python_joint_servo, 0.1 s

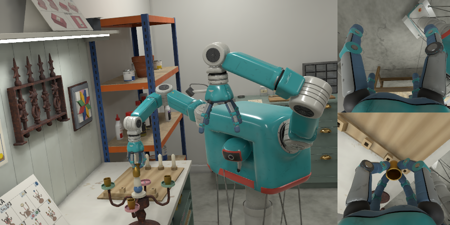R joints 73 106 -84 121 98 -71 -97, 337 -471 157, 0 0 -100, -59 81 -1, 23, tips 0 -18 122, 18 0 122, 0 18 122, -18 0 122. L joints 121 72 -74 91 -54 115 -35, 384 274 490, 0 0 -100, 0 -100 0, 126, tips 0 73 123, 73 0 123, 0 -73 123, -73 0 123. Torso joints 445. Base. Camera 1085 1179 774, -49 -85 -20, -85 51 -9
right.servo_j([1.276, 1.847, -1.460, 2.106, 1.716, -1.240, -1.694])
right.gripper.move(0.023)
right.move_thumb(0.000, -0.018, 0.122)
right.move_index(0.018, 0.000, 0.122)
right.move_middle(0.000, 0.018, 0.122)
right.move_ring(-0.018, 0.000, 0.122)
left.servo_j([2.119, 1.251, -1.292, 1.593, -0.950, 2.009, -0.618])
left.gripper.move(0.126)
left.move_thumb(0.000, 0.073, 0.123)
left.move_index(0.073, 0.000, 0.123)
left.move_middle(0.000, -0.073, 0.123)
left.move_ring(-0.073, 0.000, 0.123)
torso.move(0.445)
base.move(0.000, 0.000, 0.000)

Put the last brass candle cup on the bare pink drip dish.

right.servo_j([1.403, 1.747, -1.500, 2.149, 1.716, -1.288, -1.952])
right.gripper.move(0.008)
right.move_thumb(0.000, -0.006, 0.116)
right.move_index(-0.002, 0.000, 0.112)
right.move_middle(0.000, -0.003, 0.111)
right.move_ring(0.001, 0.000, 0.112)
left.servo_j([2.119, 1.252, -1.292, 1.592, -0.950, 2.009, -0.619])
